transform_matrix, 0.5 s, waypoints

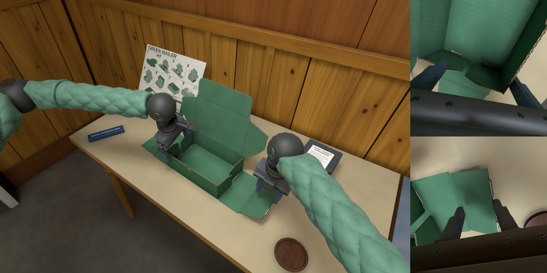R 800 -245 53, 0 6 -100, -4 -100 -6, 52. L 776 110 74, 19 1 -98, -98 -7 -19, 110. Base. Camera 361 -347 697, 57 45 -69, 60 -80 -2
right matrix: 0.999 -0.043 -0.004 0.800 -0.043 -0.997 0.056 -0.245 -0.007 -0.056 -0.998 0.053; gripper: 0.052
left matrix: 0.070 -0.979 0.191 0.776 -0.998 -0.069 0.011 0.110 0.002 -0.191 -0.982 0.074; gripper: 0.110
base: 0.000 0.000 0.000

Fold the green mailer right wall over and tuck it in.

right matrix: 0.999 -0.040 -0.002 0.802 -0.039 -0.997 0.070 -0.201 -0.005 -0.070 -0.998 0.082; gripper: 0.050
left matrix: 0.062 -0.986 0.157 0.775 -0.998 -0.062 0.003 0.109 0.007 -0.157 -0.988 0.066
